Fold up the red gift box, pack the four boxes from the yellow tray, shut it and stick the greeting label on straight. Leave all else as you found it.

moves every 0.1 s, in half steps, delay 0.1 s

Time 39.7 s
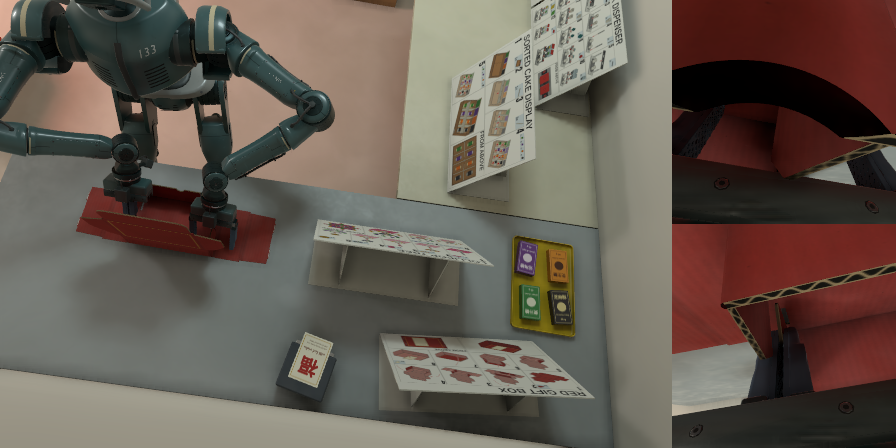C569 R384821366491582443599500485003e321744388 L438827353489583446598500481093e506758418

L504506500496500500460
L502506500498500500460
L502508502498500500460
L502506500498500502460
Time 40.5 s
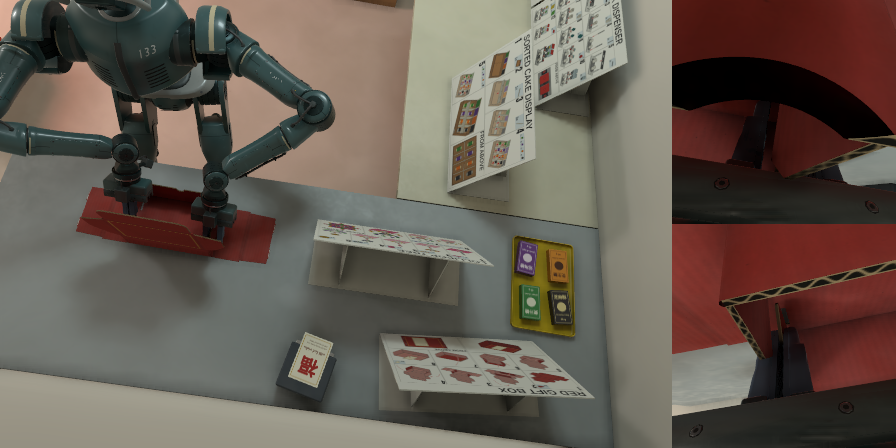C569 R384821366491582443599500485003e321744388 L438827352489583445598500482021e506758418

hold
hold
R500510502504498500500
hold
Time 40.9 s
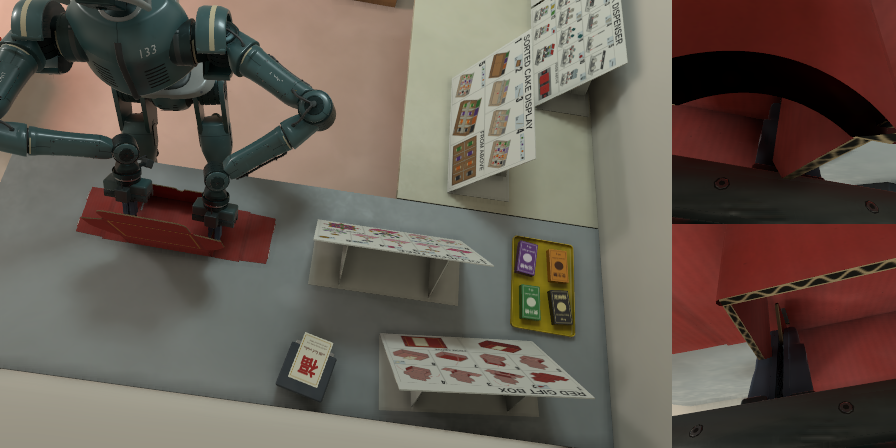C569 R384821366491582443599500484003e321744388 L440827352490583445598500483003e506758419

L494510502
L494512502
L494514502
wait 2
R502506500504500500522
R502504500504500500526
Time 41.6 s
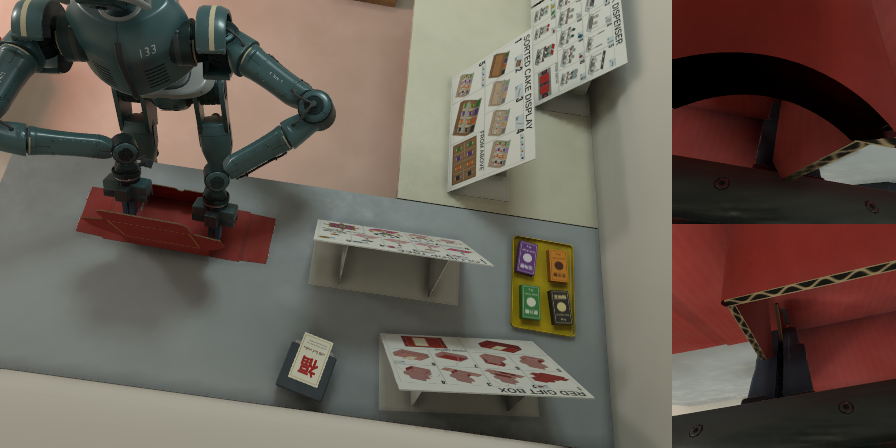C569 R384821366492582443599500485003e320744388 L440827352490583444598500483002e506758419

hold
R500500498
hold
R500496500504500500500
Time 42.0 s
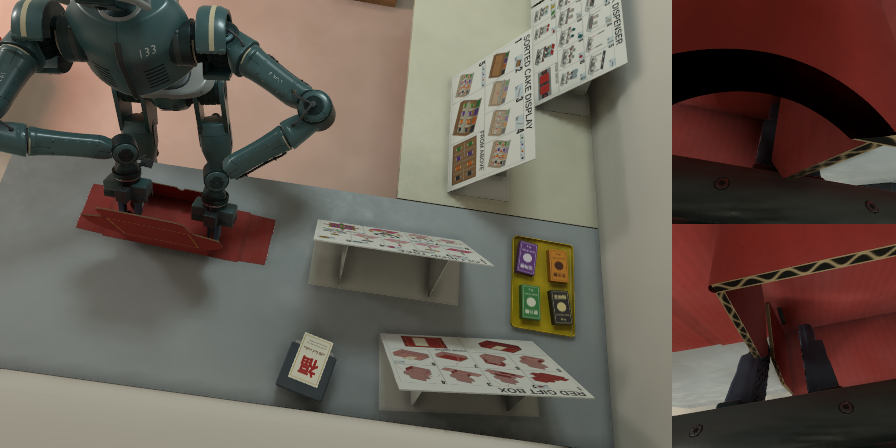C569 R384821366492582444599500485029e320745388 L439827352490583445598500482002e506758419

R502478512510500500500
R504456524514500498500
R505446530518500498500
R501444528520500498496
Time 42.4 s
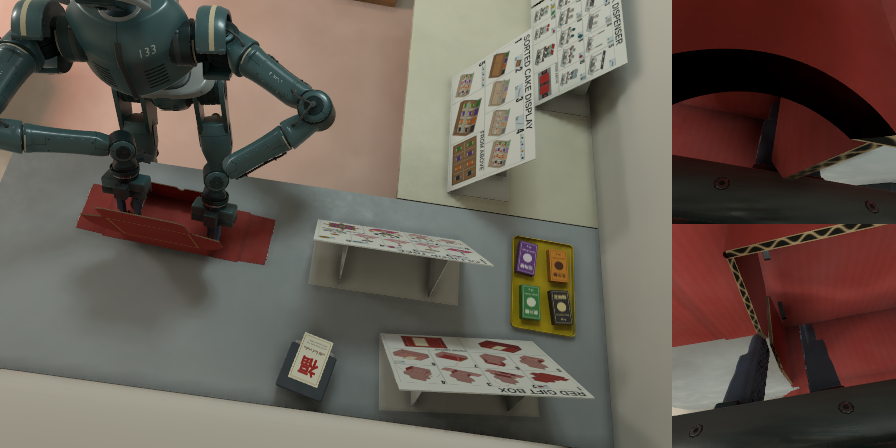C569 R384816369492586449599500485029e319742389 L439827352490583445598500482002e506758419

R478446522522500498500
R454452519522500496488
R426472511526502495500
R410496510530500495492
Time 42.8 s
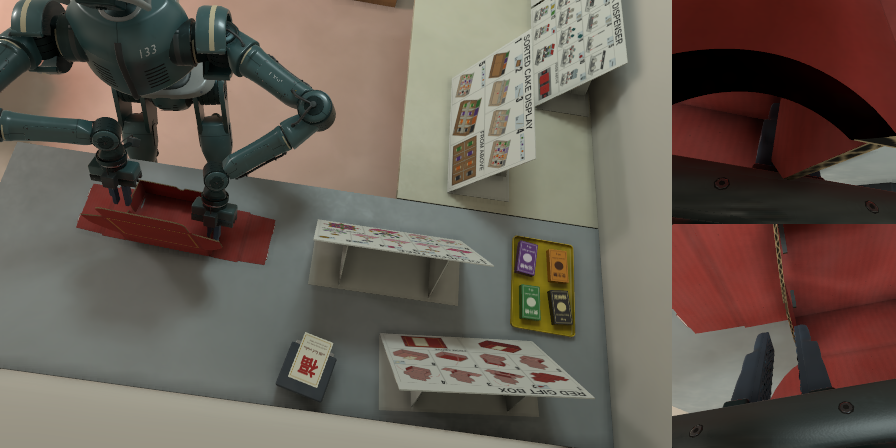C569 R380805374494592462599500485016e310737393 L439827352490583445598500482002e506758418

R402512508530500495500
R402522510528500495495
R406528510526500497500
R410534510526500497500
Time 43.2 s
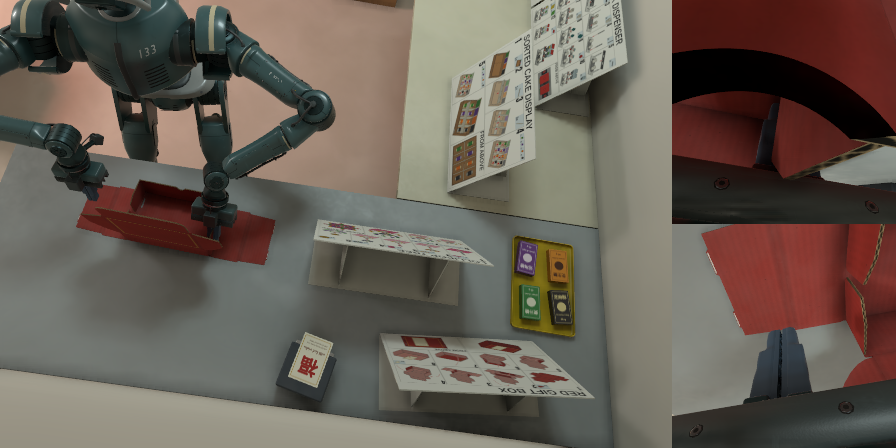C569 R361806376498598481599499485000e289741401 L439827352490583445598500482002e506758419

R424540508524500498500e449524539
R442540505520502498500
R468524503512502500500
R488510500
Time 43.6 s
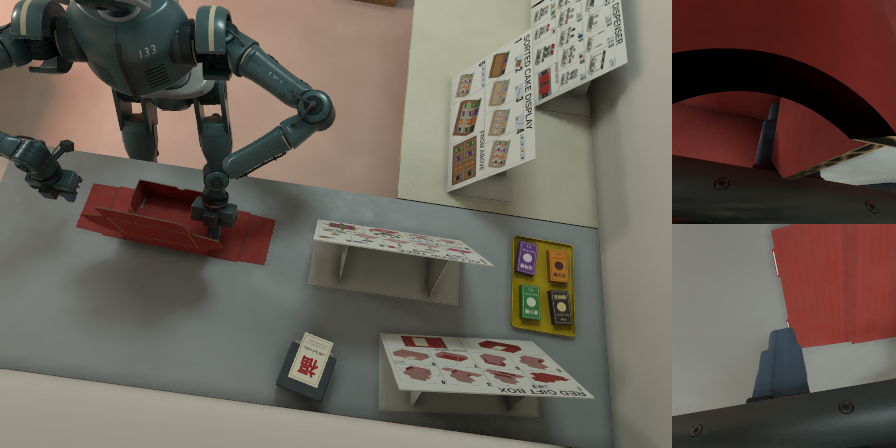C569 R345813378500600498599499485000e277746409 L439827352490583445598500482002e506758419

hold
hold
R500532508500502500500
R498564516500504500500
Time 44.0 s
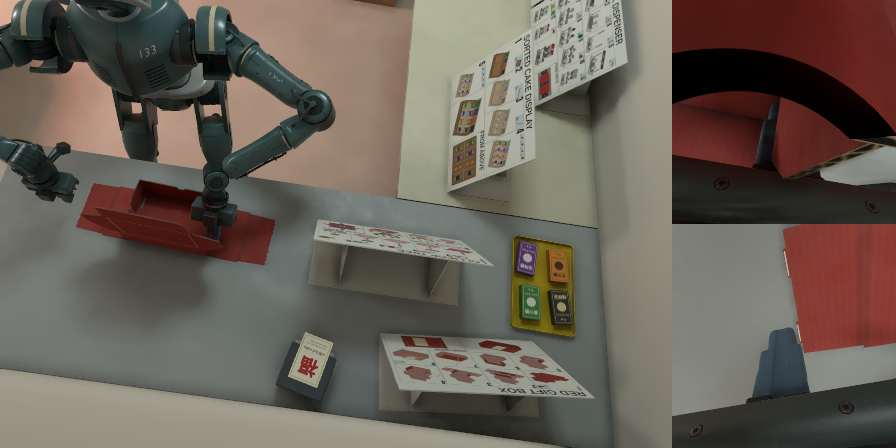C569 R343815378500600499599500484000e276747410 L439827352490583445598500482002e506758419

R500572512500504500500
R504558504
R506536498
R506522498
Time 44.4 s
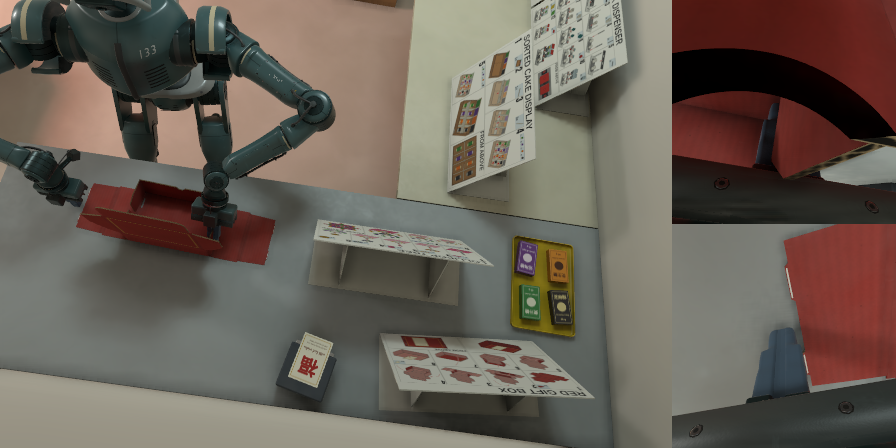C569 R344828380500600500598500482000e276753409 L439827352490583445598500482002e506758419

R510508496
R514500496
R514490496
R508480498
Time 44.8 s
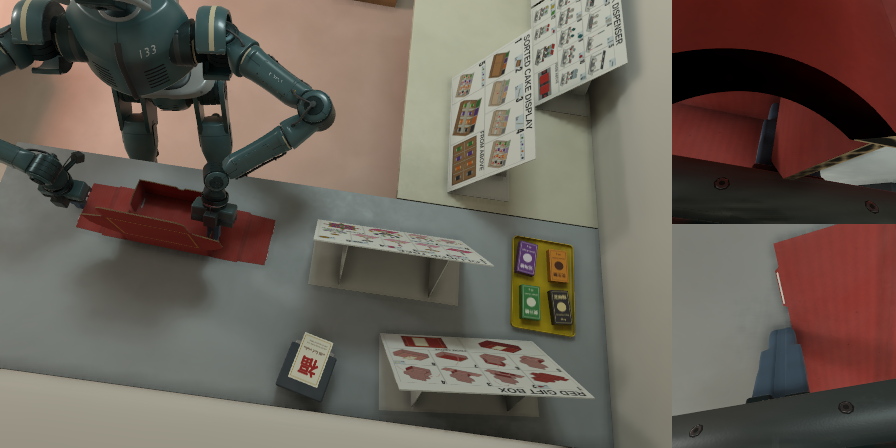C569 R345829380499600500598501482000e278754407 L439827352490583445598500482002e506758419

R512468496500500498500
R514462496
R522460494e510478494
R528460493e516476490
